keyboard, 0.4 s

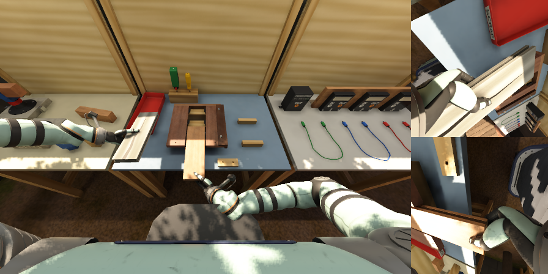R -38 575 207, -71 1 71, 1 100 0, 15, tips 12 25 104, 15 52 105, 3 53 105. L -284 466 347, 93 2 37, 0 -100 4, 14, tips 16 -25 104, 16 -52 105, 4 -51 105. Base. Head 0 52. Camera 1456, 0 81 58, 100 0 0

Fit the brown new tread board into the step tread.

R> r1 w19 x14 L> x14 thumb -1 0 1
